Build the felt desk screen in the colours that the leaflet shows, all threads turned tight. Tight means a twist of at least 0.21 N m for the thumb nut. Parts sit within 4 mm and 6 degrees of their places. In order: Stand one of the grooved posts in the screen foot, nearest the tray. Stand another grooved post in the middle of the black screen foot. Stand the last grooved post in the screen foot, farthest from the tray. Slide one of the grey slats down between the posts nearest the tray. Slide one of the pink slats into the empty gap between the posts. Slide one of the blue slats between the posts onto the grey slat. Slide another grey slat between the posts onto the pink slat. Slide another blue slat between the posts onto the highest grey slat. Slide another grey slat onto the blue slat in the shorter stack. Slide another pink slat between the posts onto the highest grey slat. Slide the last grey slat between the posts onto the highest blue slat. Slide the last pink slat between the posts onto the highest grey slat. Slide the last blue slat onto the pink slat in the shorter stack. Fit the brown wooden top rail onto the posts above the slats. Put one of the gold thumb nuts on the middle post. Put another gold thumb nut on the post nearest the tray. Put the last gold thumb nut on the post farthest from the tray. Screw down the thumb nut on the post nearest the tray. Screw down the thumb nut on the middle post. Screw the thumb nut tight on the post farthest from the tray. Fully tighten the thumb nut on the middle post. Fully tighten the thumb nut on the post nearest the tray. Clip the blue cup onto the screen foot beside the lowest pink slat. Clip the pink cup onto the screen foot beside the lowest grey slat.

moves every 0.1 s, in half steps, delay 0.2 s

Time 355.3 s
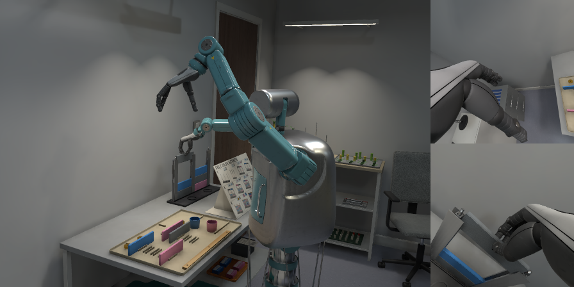C511 R460621794487599504411487543004t517539622i522559624m504558622e560575769 L471533572500600500599500515097t515512623i521394624m504394625e527538540

R500554500
R500574500
R500586500
R500588500e482520502
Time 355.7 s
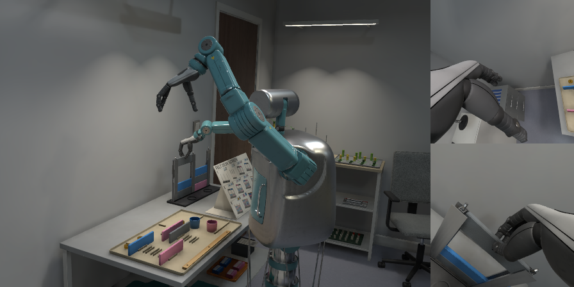C511 R460629794487599504411487543004t517539622i522559624m504558622e559576769 L471533572500600500599500515097t515512623i521394624m504394625e527538540

R500574500
R500554500
R500538500
R500526500
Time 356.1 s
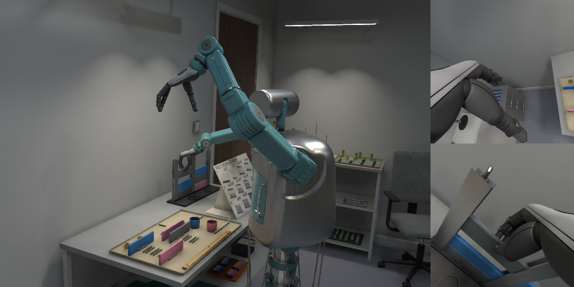C511 R460647794487599504411487543004t517539622i522559624m504558622e555579769 L471533573500600500599500515097t515512623i521394624m504394625e527538540

R500514500
hold
hold
Rt501511496i499494498m500495498
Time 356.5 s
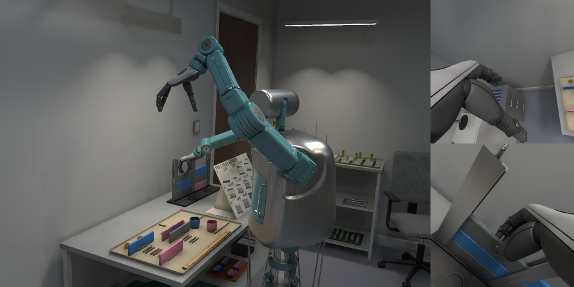C511 R460651794487599504411487543005t517539623i522559624m503558622e554579769 L471533572500600500599500515097t515512623i521394624m504394625e527538540

Rt500504498i500498499m500498499
Rt500499500i500501500m500501500
Rt500499500i500501500
Rt500498500i500502500m500502500
Rt500498500i500502500m500503500
Rt500492501i500507501m500507501
Rt499490501i500508501m500508502
Rt499490501i499506501
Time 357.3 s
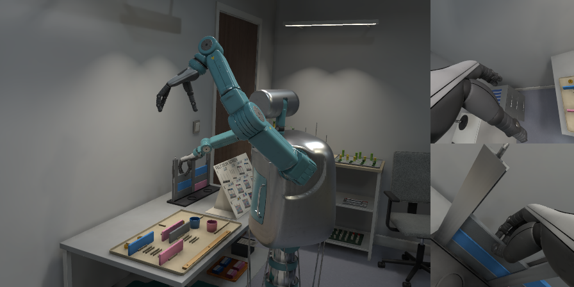C511 R460651794487599504411487543012t517535623i522563624m503562623e554579769 L471533573500600500599500515097t515512623i521394624m504394625e527538540

hold
Rt499496501m501502501
Ri500501500
R500498500
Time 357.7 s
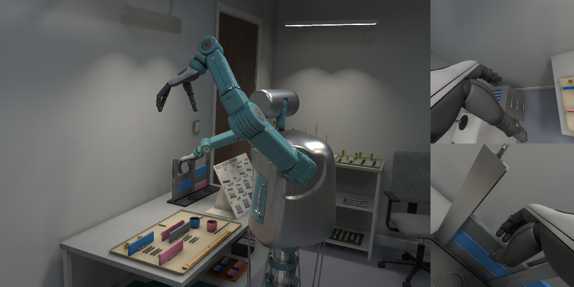C511 R460651794487599504411487543028t515525624i521569625m504568625e554579769 L471533573500600500599500515097t515512623i521394624m504394625e527538540

R500486500
R500468500
R500442500
R500418500
R500400500
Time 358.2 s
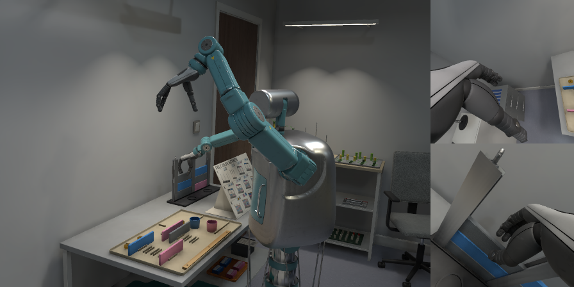C511 R460644794487599504411487543030t515524625i521569625m504569625e556578769 L471533573500600500599500515097t515512623i521394624m504394625e527538540

R500392497
R500398480
R501412459499500499500
R498442429500500497500
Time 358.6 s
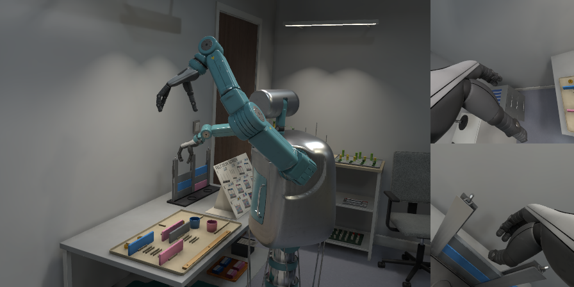C511 R460622793487599504411487543030t515524625i521569625m504569625e560575769 L471533573500600500599500515097t515512623i521394624m504394625e527538540

R499470405500500497500e500502500
R499490391
R499498388497500497500
R498506387498500496500
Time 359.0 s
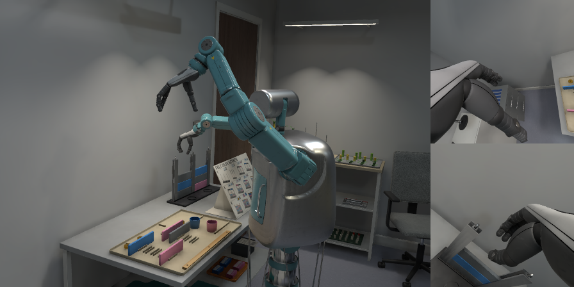C511 R460614777489599504411488543030t515524625i521569625m504569625e560575769 L471533572500600500599500515097t515512623i521394624m504394625e527538540

R495510387498500496500
R490516388
R489520390
R486524393500500497500
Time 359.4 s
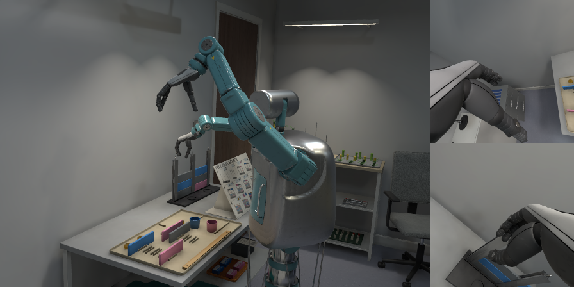C511 R460615753491600503411490544030t515524625i521569625m504569625e552577769 L471533572500600500599500515097t515512623i521394624m504394625e527538540

R484530393498500496500
R482534394
R482536394499500499500e410538467
R482536394e409532460
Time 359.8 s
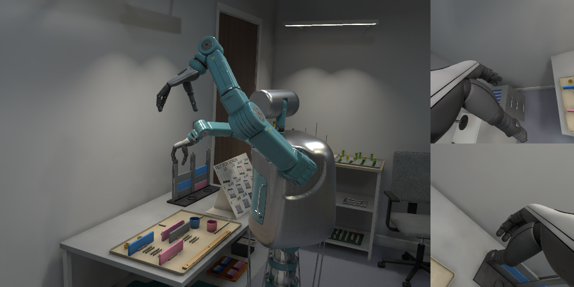C511 R457621730492600503410492544030t515524625i521569625m504569625e535584765 L471533573500600500599500515097t515512623i521394624m504394625e527538540

R481536396500500497500e408534451
R481534396
R481536396
R485538394499500499500
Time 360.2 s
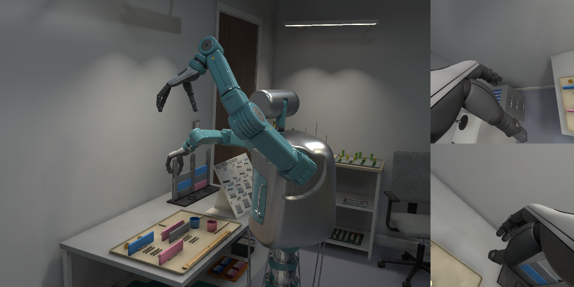C511 R452629705494600502410494544030t515524625i521569625m504569625e516592755 L471533572500600500599500515097t515512623i521394624m504394625e527538540

R488536394
R491536394499500499500
R496538394500500497500
R501538395e453526410
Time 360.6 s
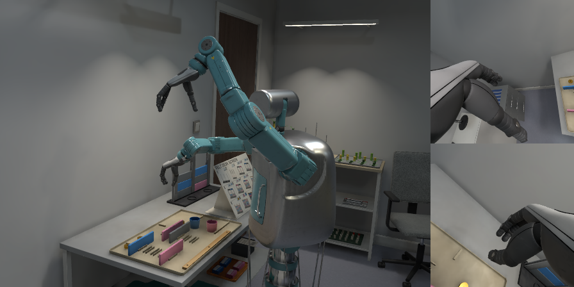C511 R449637682495600502411495544030t515524625i521569625m504569625e501600738 L471533573500600500599500515097t515512623i521394624m504394625e527538540

R506538395499500499500e461522410
R509536395e468524409
R515540395499500499500e475528404
R518538398499500499500e484526404
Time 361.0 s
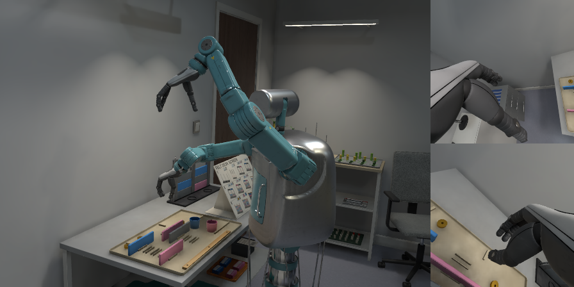C511 R450645659497600501411496545030t515524625i521569625m504569625e492606718 L471533573500600500599500515097t515512623i521394624m504394625e527538540

R523538398499500499500e491524405
R526538398499500499500
R529540398500500497500e499512405
R528538399e502500405
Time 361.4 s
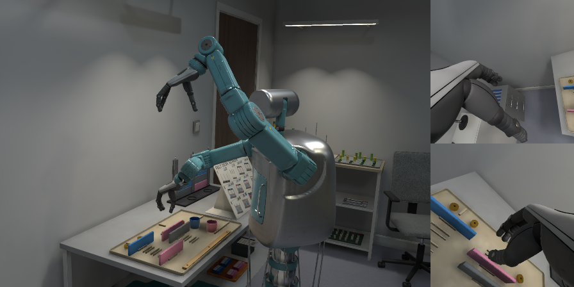C511 R454653640498600501411498545030t515524625i521569625m504569625e489612698 L471533573500600500599500515097t515512623i521394624m504394625e527538540

R528536402499500499500e511502405
R528536407e518506412
R524534420499500499500e517496422
R514532447499500499500e512494447
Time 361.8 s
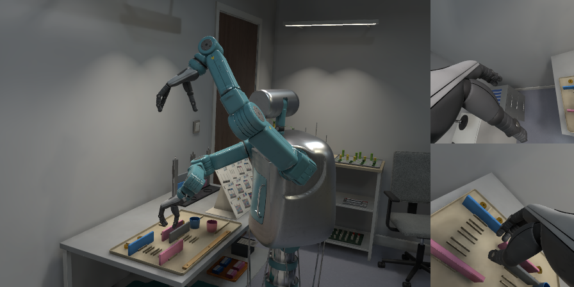C511 R460661619500600501411499545030t515524625i521569625m504569625e491612677 L471533572500600500599500515097t515512623i521394624m504394625e527538540

R505526474
R503516491
R501506499
hold
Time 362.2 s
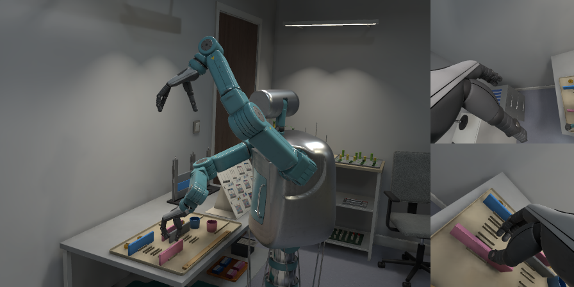C511 R463667609500600501411500545030t515524625i521569625m504569625e494612669 L471533573500600500599500515097t515512623i521394624m504394625e527538540

hold
R499508501t500504500i500498500m500498500
R499518501t500504499i500499500m499500500
R499526501499502501500t500508498i500496499m500498499
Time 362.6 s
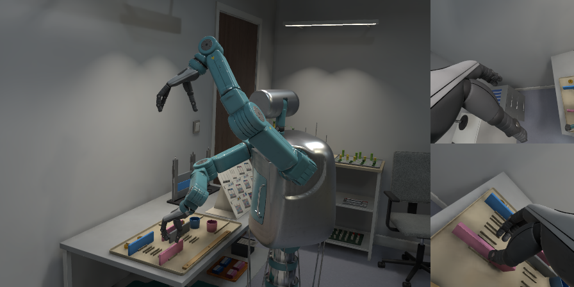C511 R463669609500600501411500545027t515526625i521569625m504568625e494612670 L471533573500600500599500515097t515512623i521394624m504394625e527538540

R500528500t500501500i500498500m500498500
R500528500t500504500i500498500
R501526501t501508498i500496499m500497499
R500522500t500499500i500501500m500501500
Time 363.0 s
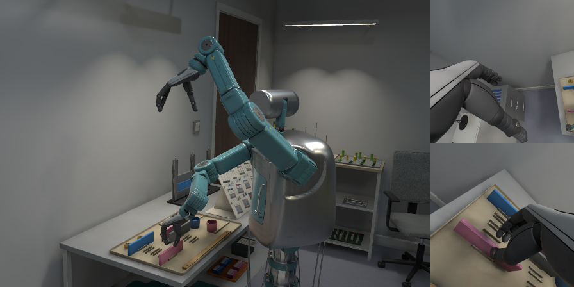C511 R463674609500600500411500546021t515530624i521566625m504566625e495615669 L471533573500600500599500515097t515512623i521394624m504394625e527538540

R500518500t500496501i500500501m500500501
R500510500
R500504500
hold
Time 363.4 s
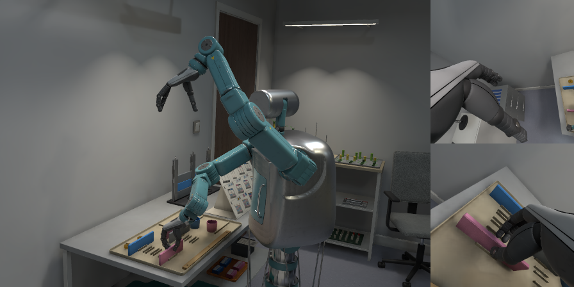C511 R463677609500600500411500546022t515529624i521566626m504566626e496617669 L471533572500600500599500515097t515512623i521394624m504394625e527538540

hold
Rt500506500i500496500m500495500
Rt502514497i501492498m500492497
Rt502515496i501492498m500492497
Rt502515495i500492497m500492496
Rt502514495i499492497m500492496
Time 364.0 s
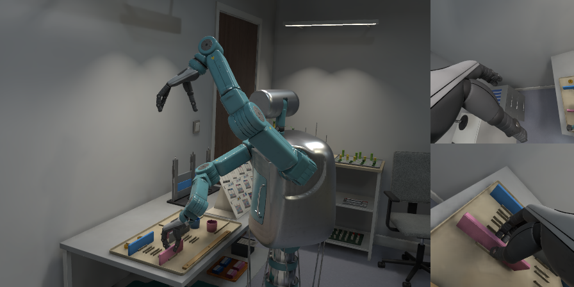C511 R463678609500600500411500546009t516536624i522560625m504560624e496617669 L471533573500600500599500515097t515512623i521394624m504394625e527538540

Rt501515494
hold
hold
hold
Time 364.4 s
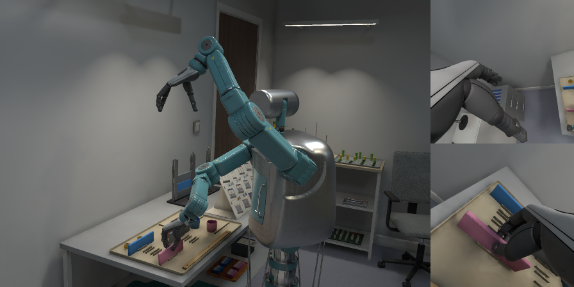C511 R463678609500600500411500546004t517539622i522559624m504558623e496617669 L471533572500600500599500515097t515512623i521394624m504394625e527538540

R500484500
R499468501
R499446507e482474516
R499432521e477468527
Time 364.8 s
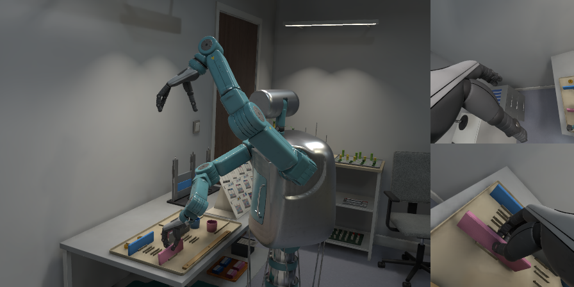C511 R463674609500600500411500546004t517540622i522559624m504558623e495616670 L471533572500600500599500515097t515512623i521394624m504394625e527538540

R494438552e473474557
R489454584501500499500e474482583
R485464602e474472600
R485466608503500497500e477460602
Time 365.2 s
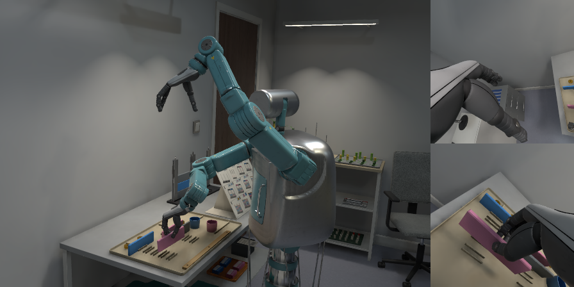C511 R462662620500600500411500546004t517540622i522559624m504558623e490611681 L471533572500600500599500515097t515512623i521394624m504394625e527538540

R488468608e484452604
R488468608e492450603
R490466609501500499500e505456605
R492466609e516466604
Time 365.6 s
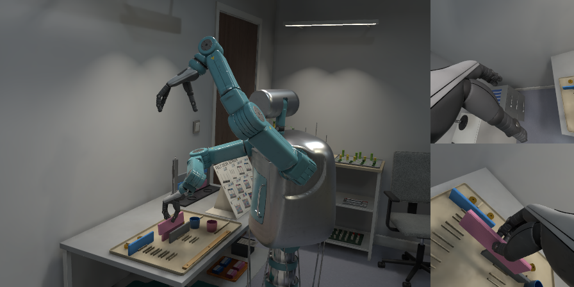C511 R459655643500600501411500546004t517540622i522559624m504558623e486601704 L471533572500600500599500515097t515512623i521394624m504394625e527538540

R494464608503500497500
R495464606
R497464608
R500464608503500500500
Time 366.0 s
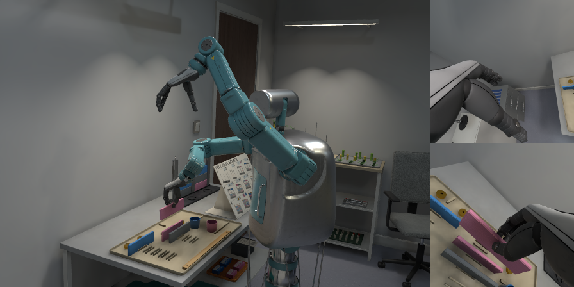C511 R458647666502600502411501545004t517540622i522559624m504558623e492595726 L471533572500600500599500515097t515512623i521394624m504394625e527538540

R502464607e559466589
R505462607
R507462606501500499500
R509462606
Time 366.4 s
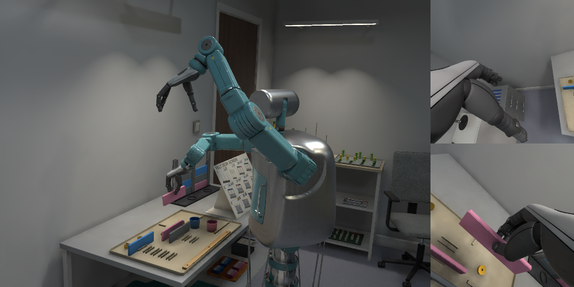C511 R458639689501600503411500545004t517540622i522559624m504558623e505588746 L471533572500600500599500515097t515512623i521394624m504394625e527538540

R509462606501500499500
R509462606
R508460607501500499500
R508460607
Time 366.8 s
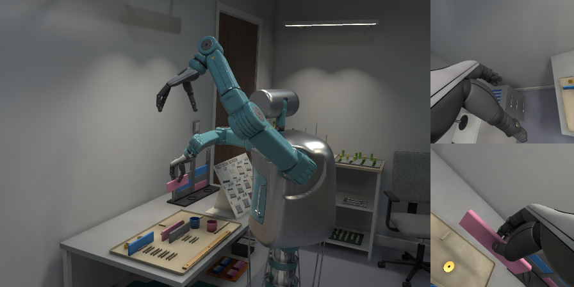C511 R460631712502600503411501545004t517540622i522559624m504558623e523584760 L471533573500600500599500515097t515512623i521394624m504394625e527538540

R507462609503500500500
R505464607503500500500
R502466607
R502466607501500499500
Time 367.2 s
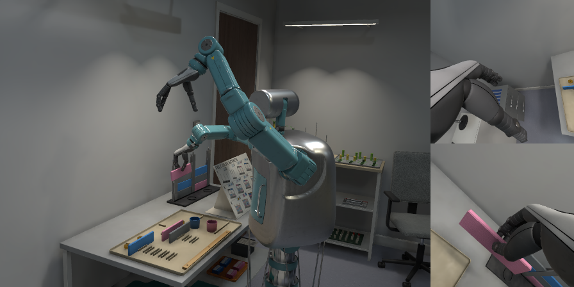C511 R462623735503600504411501545004t517540622i522559624m504558623e540582767 L471533573500600500599500515097t515512623i521394624m504394625e527538540

R501466609504500498500
R501468609
R498470609
R495470609501500499500
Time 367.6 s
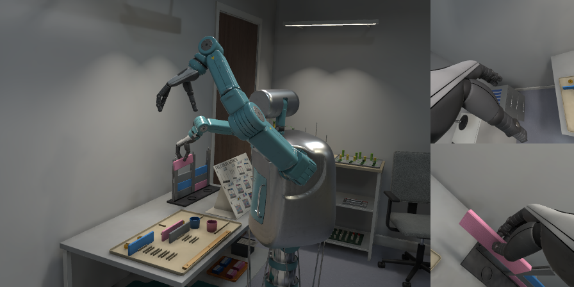C511 R462616758504600506411501545004t517540622i522559624m504558623e550581769 L471533572500600500599500515097t515512623i521394624m504394625e527538540

R495470609
R495470606503500500500
R496476596
R495484581504500498500
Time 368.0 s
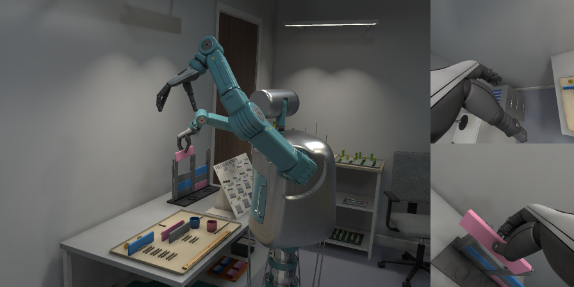C511 R461610779505600506411502545004t517540622i522559624m504558623e551580769 L471533573500600500599500515097t515512623i521394624m504394625e527538540

R491502553
R488516527
R490514510
hold
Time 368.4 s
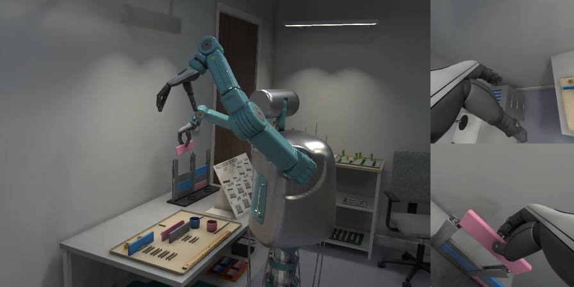C511 R460609793505600507411502545004t517540622i522559624m504558623e548580768 L471533573500600500599500515097t515512623i521394624m504394625e527538540

R500500500
hold
hold
R501502499500498503500
R503506497502496507500
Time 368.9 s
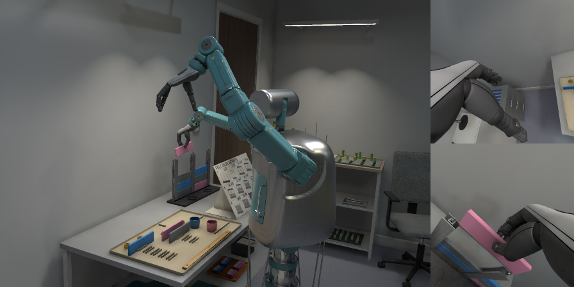C511 R459610794505600508411501545004t517540622i522559624m504558623e547580768 L471533572500600500599500515097t515512623i521394624m504394625e527538540

R504510498503496511500e530508506
R507514498502496513500
R507516498500496511500
R506518500500496508500
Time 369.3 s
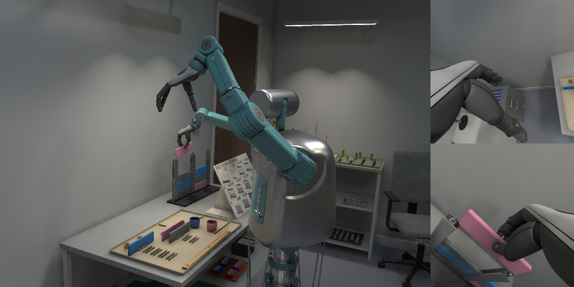C511 R460611794499600510410495543004t517540622i522559624m504558623e553581769 L471533572500600500599500515097t515512623i521394624m504394625e527538540

R503520500
R500522500
R498516496
R497508494499500501500
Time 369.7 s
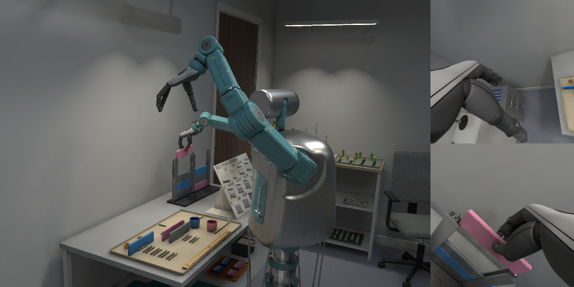C511 R460616794494599510409491541004t517540622i522559624m504558623e556581769 L471533573500600500599500515097t515512623i521394624m504394625e527538540

R498504496
R500504500497500503500
R500506503493500504500
R502510504490500504500
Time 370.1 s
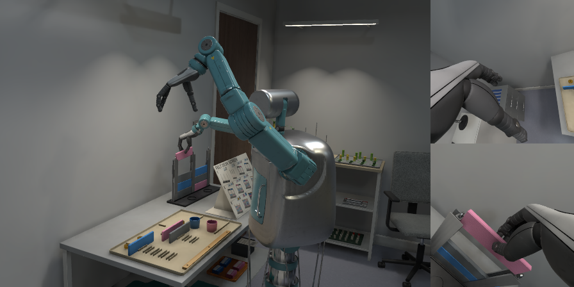C511 R460617793493599509409490541003t517540622i522559624m504558623e557581769 L471533572500600500599500515097t515512623i521394624m504394625e527538540

R502510504493500504500
R503510503494500503500
R503514503494500503500
R503520503
